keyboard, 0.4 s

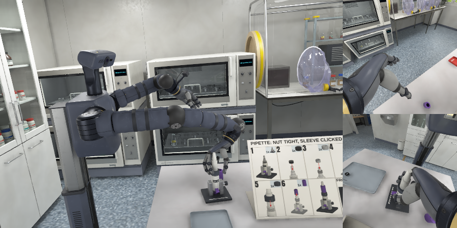R 157 526 988, -2 88 -47, -100 0 4, 41, tips 15 21 124, 24 71 126, 6 83 126, -10 41 66, -22 39 60. L 107 310 1296, 51 84 -18, -34 0 -94, 96, tips 15 12 123, 21 -106 124, 4 -106 125, -13 -107 122, -28 -104 102. Base. Camera 1554, -2 25 97, 100 8 0

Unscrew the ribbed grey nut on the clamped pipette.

R> x41 thumb 3 31 -11 index -2 -16 -5 middle 0 -16 -5 ring 0 0 -2 little 1 1 -3
